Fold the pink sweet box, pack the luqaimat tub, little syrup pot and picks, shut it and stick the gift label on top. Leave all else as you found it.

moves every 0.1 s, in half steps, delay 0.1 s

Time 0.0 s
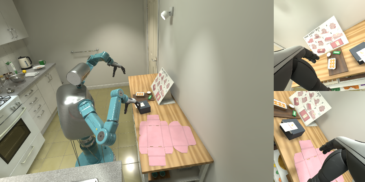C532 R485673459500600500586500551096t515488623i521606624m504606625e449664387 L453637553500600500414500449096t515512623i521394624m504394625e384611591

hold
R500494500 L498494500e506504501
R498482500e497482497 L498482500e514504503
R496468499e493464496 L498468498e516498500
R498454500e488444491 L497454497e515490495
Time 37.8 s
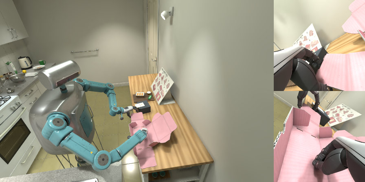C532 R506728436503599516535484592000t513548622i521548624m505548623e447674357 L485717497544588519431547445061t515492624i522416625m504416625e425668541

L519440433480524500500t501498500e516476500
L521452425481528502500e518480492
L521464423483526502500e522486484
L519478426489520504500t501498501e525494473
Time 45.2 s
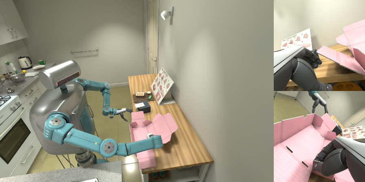C532 R516719413502599510484490598000t515541624i521552624m503553625e457662366 L473721490560579486427546449060t515490625i522416625m504416625e412670551

R477512503488508481500e471520430
R474516508484516482500
R475520513485524486500
R480520514490530492500
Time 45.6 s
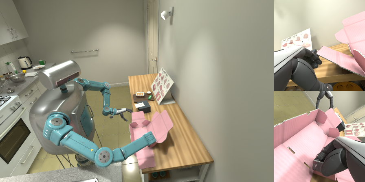C532 R513721414515599500491502600000t515541624i520552625m503552624e452665354 L473721490560579486427546449060t515490625i522416625m504416625e412670551

R487522513495534497500
R491520512498534498500
R492522510502534500500t505534481i499478488m502488494
R494520509508536502500
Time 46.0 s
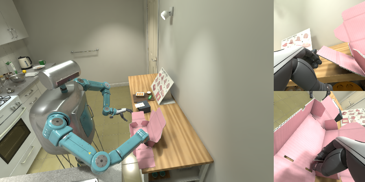C532 R511723417519598492515505599000t515541624i520552625m504552624e449667349 L473721490560579485427546449060t515490625i522416625m504416625e412670551

R496520509510536502500
R497518512510534502500
R498520510507528504500
R499524506503516503500
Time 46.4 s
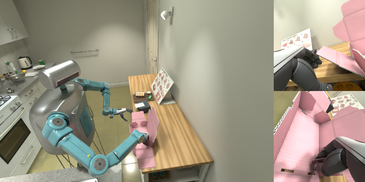C532 R510725419518598494539498592000t515541623i520552625m509552624e446670347 L473721490560579485427546449060t515490625i522416625m504416625e412670551

R498530502
R498534500
R498534498
hold
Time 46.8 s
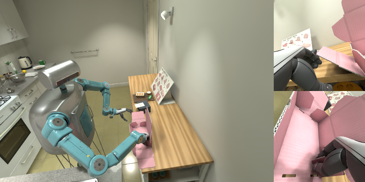C532 R510727420519598495543496590000t515540624i520552624m508551624e445672348 L473720490560579486427546449060t515490625i522416625m504416625e412670551

hold
L510520512502504502500
L516530520502508502500
L516502504502504502500
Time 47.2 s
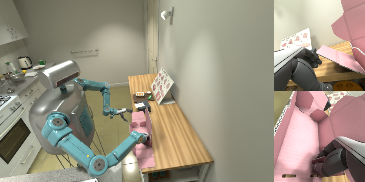C532 R510727420519598495543496590000t515540624i520552624m508551624e445672348 L474723492559579485426546451060t515490625i522416625m504416625e411670551

L514464476503500503500
L513444452507494504500e544500469
Re503502505 L514446440511492507500e559506448
L515460425514488509500e567518421
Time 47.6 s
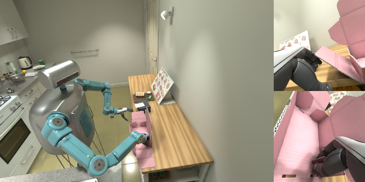C532 R510727420519598495543496590000t515540624i520552624m508551624e445672348 L476715485558581489426546451060t515490625i521416625m504416625e415669549

L514480421514488511500e562526405
L510492445508492508500
hold
hold
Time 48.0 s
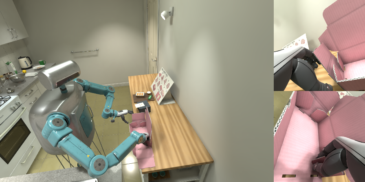C532 R510727420519598495543496590000t515540624i520552624m508551624e445671348 L478711473553585499426545450060t515490625i521416625m504416625e427673533

Li499500501
hold
L504502499i499501500e492510500
Le478526499
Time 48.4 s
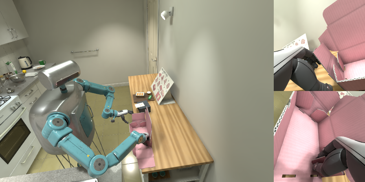C532 R510727420519598495543496590000t515540624i520552624m508551624e445671348 L478711473553585499426545450060t515491625i521415626m504416625e427673533

Le467536499
Li501500500e464538498
L504502501e470532497
Le484516498
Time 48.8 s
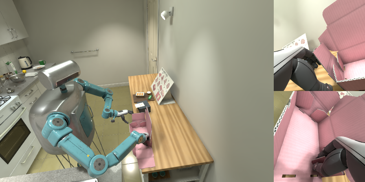C532 R510727420519598495543496590000t515540624i520552624m508551624e445671348 L478711473553585499426545450059t515491625i521416626m504416625e421680533

hold
Li500499500
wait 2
L505502477509492498500
L506504456515484497500e518530420
